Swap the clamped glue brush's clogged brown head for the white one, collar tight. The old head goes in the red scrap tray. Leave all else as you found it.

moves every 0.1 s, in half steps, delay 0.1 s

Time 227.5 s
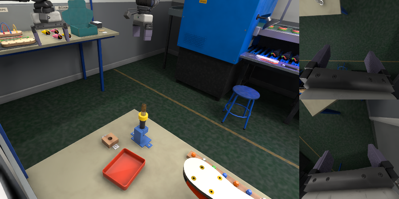C534 R403563430510599498418508444094e317516426 L491565480498599489443508582094e500523566

hold
Re499514513
Re500538535
Re502554557
Re505560565
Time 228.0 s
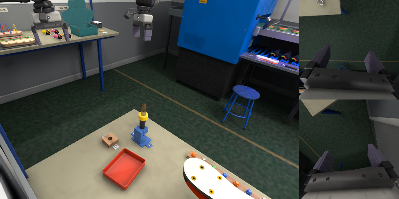C534 R403563431511599498418508444094e317523432 L491565480498599489443508582094e500523566

Re511560568
Re517560570
Re522556573
Re528554575
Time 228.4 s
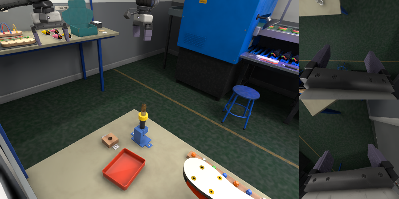C534 R403563430511599498418508444094e320535446 L491565480498599489443508582094e500523566

Re535550577
Re540546578
Re538536565
hold
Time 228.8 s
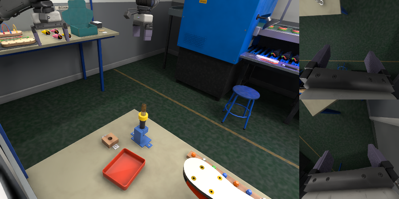C534 R403563430511599498418508444094e325542458 L491565480498599489443508582094e500523566

hold
hold
B502500499
B508500496
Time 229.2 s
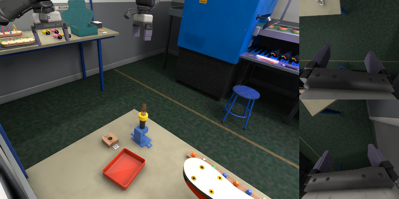C534 R403563431510599498418508444094e328544462 L491565480498599490443507582094e500523566

B518500491
B528500486
B538500481
B547501477
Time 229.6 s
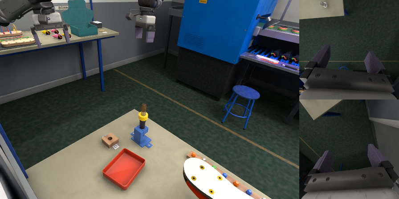C534 R407563423510599498416508447094e332544458 L496565470498599490446508584094e508523555

B556502473
B562503469
B566505467
B569507465
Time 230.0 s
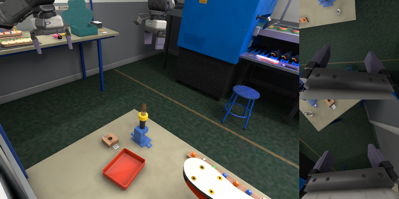C534 R416563406510599497411508454094e345544446 L508565444497599490453508588094e528523529

B571509465
B572510464
B571512465
B567513466
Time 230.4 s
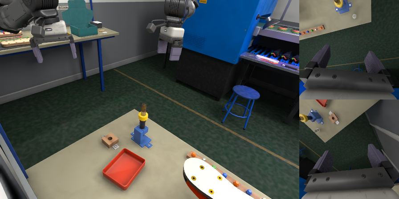C534 R426563386510599496407508464094e360544434 L523565415496599490463508592094e551523497

B562514468
B556514471
B549514475
B541512479
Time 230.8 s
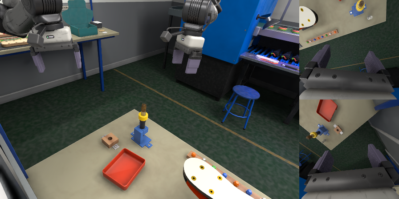C534 R435563370510599495404508472094e373544424 L534564391495599491471508595094e569523471

B532510483
B522508488
B512504493
hold
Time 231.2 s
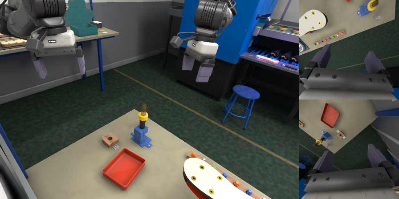C534 R440563364509599495403508475094e379544419 L539564381495599491474507596094e576523459

hold
hold
hold
hold
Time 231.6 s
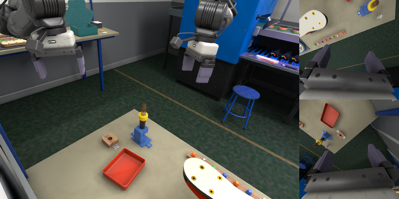C534 R439563364509599494403508475094e379544420 L538565381494599491474508596094e576523459

hold
hold
R500506500e500506500 L500506500e500506500
R500520500e500520500 L500520500e500520500
R500536500e500536500 L500536500e500536500
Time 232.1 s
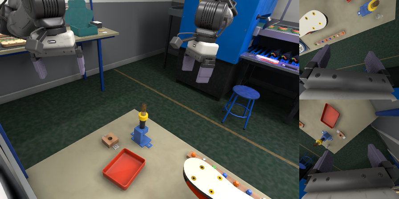C534 R439564364509599494403508475094e379546420 L538565381495599491474508596094e576525459

R500548500e499544501 L500548500e499546501
R500556500e499544504 L500556500e497548503
R499552501e499542504 L500552500e499546501
R499546501e499542501 L499546501e500544500
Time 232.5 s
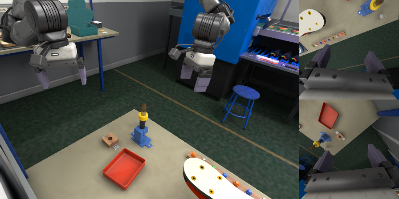C534 R439575364509599495403508475094e379555420 L538576381494599491474507596094e575534459

R500540500e499544499 L500540500e500542500
R501540499e501544499 L500540500e500542500
R500542500e501542499 L500542500e500542500
R500542500e500542500 L500542500e500542500
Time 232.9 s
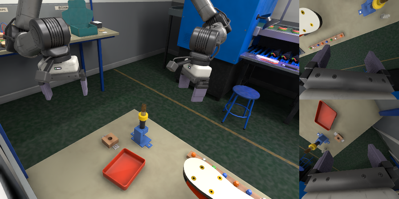C534 R439583364509599494403508475094e379564420 L538585381495599491474507596094e576543459

R500542500e500542500 L500542500e500542500
R500540500e501542499 L500540500e500542500
R500532500e501542496 L500532500e501540499
R500520500e501534496 L500520500e503530497
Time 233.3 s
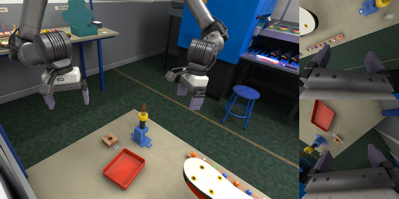C534 R439592364509599495403508475094e379572420 L538593381495599491474507596094e576551459

hold
hold
L500500500
hold
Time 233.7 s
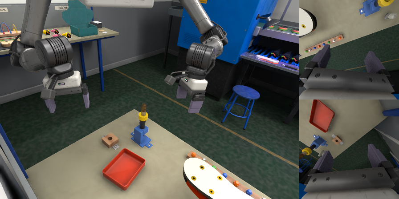C534 R439593364509599494403508475094e379574420 L538594381495599491474508596094e576553459

hold
R506500497498492496460e483490489 L497500500500510500460
R514498494494482489460e464478474 L493500502500526497460
R524496486488468481460e445464459 L485500502497548494460
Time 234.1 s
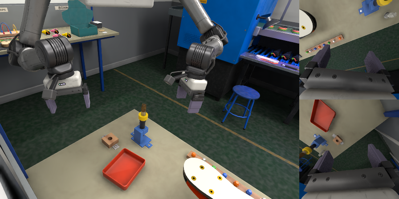C534 R440593363513599493405510470094e375572417 L538594381494599491482508598090e576552459

R535496486485454475500e451466465 L479500505497570492462
R542494484482446470460 L473500508497588492500
R546494486482442467460 L471500508498600490500
R543494486479442467464 L469500510498606490500
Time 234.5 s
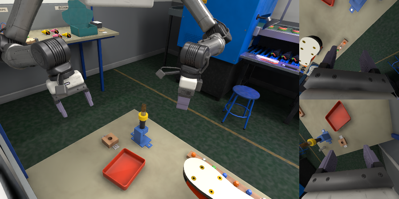C534 R448592360535593491425522437063e368567411 L533595383496600492540509591054e578548455

R542492484479442467500 L466498507498606490500e510470471
R543492486480442468500 L469498507500608492500e510468471
R546492486482442467500 L469500507498608493500e506472470
R543492486482442467500 L469500507498606493500e505474472
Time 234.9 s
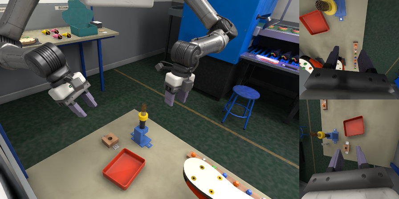C534 R457590357558582498463524410036e365564407 L526594384497600494592506538052e580543449

R541492489480442465500 L468500511498606493500e502474469
R541492489479442467500 L468498508500606494500
R541492489480442468500e530502468 L468500508501608493500
R539492490480444468500e540506469 L469500507500608494500
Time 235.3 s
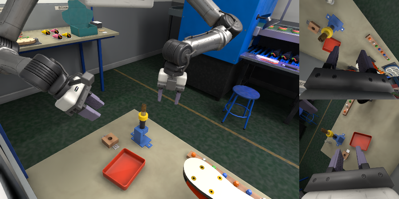C534 R466589355573567515507514401036e369563400 L519594386497600495593501464052e580537443

R535492492482448470500e541506470 L469500510500608494500
R527494495486460476500e534504475 L469498510500608494500
R517496497491472486500e526502481 L468498508501608496500
R508498497496486493500 L468500508501606496500
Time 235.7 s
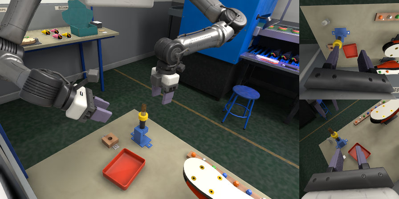C534 R471588354576556531537501407036e376564395 L513594388498600497542498409052e578531436

L468500508501606496500
L468500508503608497500
L469498507501606499500
L472498507501596499500
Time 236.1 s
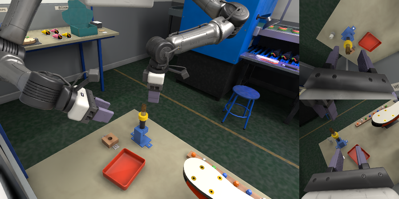C534 R472587353576556532539500408036e377564394 L506594389499600499468499405052e575526429

L478498506501584499500
L482500505501560499500
L489500503500538500500e491484483
L493500502500518500500e495490490
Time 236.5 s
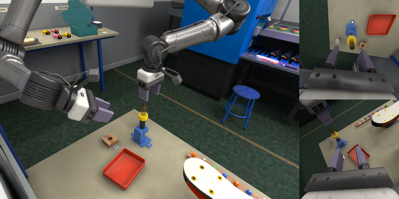C534 R472588354576556532539500408036e377564394 L502594390500600500429500429052e572522424

hold
hold
hold
L499508499500510500495
L496516499500522500500
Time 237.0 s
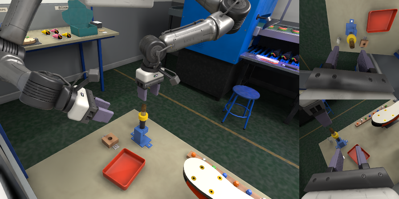C534 R472588354576556532539500408036e377564394 L502594390500600500427500431052e572522424

L490530499500544500500
L487544496500562500500
L484554496500576500500
L489554498500578500500
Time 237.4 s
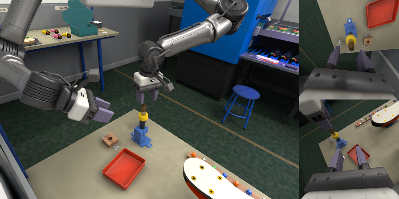C534 R472588353576556532539500408036e377564394 L500601390500600500408500460047e568523421

L493552499500576500500
L499550499500572500500
L500550500500570500500
L500546500500564500500
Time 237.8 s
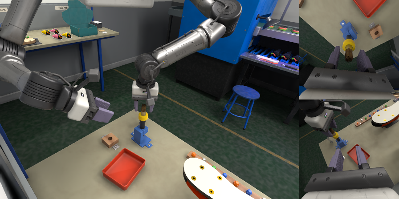C534 R472588353576556532539500408036e377564394 L499612390500600500401500513047e563525419

L500536500500550500500
L500522500500532500500
L500510500500516500500
hold
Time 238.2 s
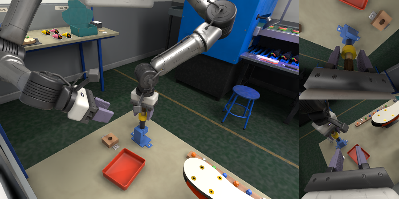C534 R472588353576556532539500408036e377564394 L499619390500600500410500543047e560526418

hold
hold
L500498500499500501485
L500498500500492500500
L500498500500454500500e504508507
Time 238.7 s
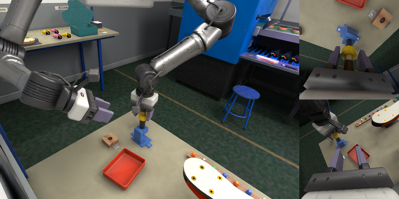C534 R472588353576556532539500408036e377564394 L499619390500600500410500544047e560526418

L500500500500414500500
L499500501500390500500
L499500501500386500500
L499500501500386500500
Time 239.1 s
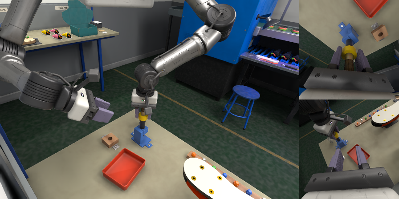C534 R472588353576556532539500408036e377564394 L499618389500600500401500485038e562532422

L499500501500386500490
L499498501500384500500
L497498500499384501500e502534530
L497498500499386501500
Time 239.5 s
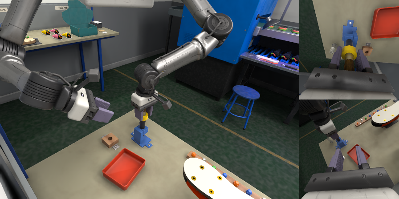C534 R472588353576556532539500408036e377564394 L499618389500600500443500418038e563540429

L497498500499386501500
L497498500499386501500
L497498500499386501500
L497498500500386500500e491538530
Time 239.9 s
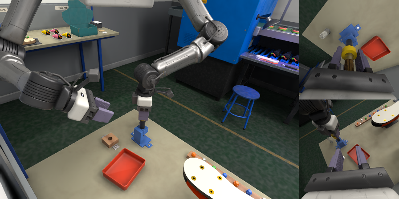C534 R472588354576556532539500408036e377564394 L499618390500600500520500402038e562548436

L497498500500384500500
L497498500500386500500
L499498499499386499500
L499498499499386499500
